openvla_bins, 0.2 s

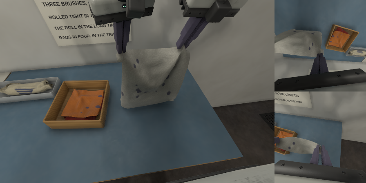R 149 -157 402, -12 31 94, 98 -9 16, 10. L -51 -136 383, -14 33 93, -91 32 -25, 2. Base. Head -10 50. Camera 520, 0 -64 -77

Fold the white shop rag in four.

131 141 130 120 128 128 15 131 141 130 124 139 142 7 128 128 128 128 128
